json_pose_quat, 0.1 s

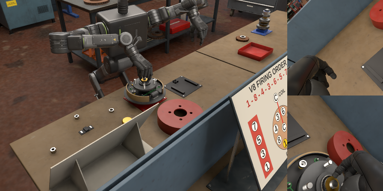R 458 -128 951, 1 -3 -100, 91 40 0, 17, tips 15 24 125, 15 67 126, 7 44 63, -11 43 56, -22 42 50. L 421 260 1043, 0 0 -100, -100 -2 0, 31, tips 15 -15 125, 15 -78 125, 6 -43 74, -10 -40 66, -22 -39 60. Base. Camera 1394 -738 1639, -69 44 -58, 55 83 -3
{"right": {"position": [0.458, -0.128, 0.951], "rotation": [0.013, 0.546, 0.838, -0.008], "gripper": 0.017, "thumb": [0.015, 0.024, 0.125], "index": [0.015, 0.067, 0.126], "middle": [0.007, 0.044, 0.063], "ring": [-0.011, 0.043, 0.056], "little": [-0.022, 0.042, 0.050]}, "left": {"position": [0.421, 0.260, 1.043], "rotation": [0.001, 0.714, -0.700, -0.001], "gripper": 0.031, "thumb": [0.015, -0.015, 0.125], "index": [0.015, -0.078, 0.125], "middle": [0.006, -0.043, 0.074], "ring": [-0.010, -0.040, 0.066], "little": [-0.022, -0.039, 0.060]}, "base": [0.000, 0.000, 0.000]}

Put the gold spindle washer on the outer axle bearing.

{"right": {"gripper": 0.003, "thumb": [0.015, 0.026, 0.125], "index": [0.015, 0.065, 0.126]}, "left": {"position": [0.422, 0.260, 1.043], "rotation": [0.001, 0.714, -0.700, -0.002], "gripper": 0.030, "thumb": [0.015, -0.015, 0.124], "ring": [-0.010, -0.041, 0.066], "little": [-0.021, -0.039, 0.060]}}
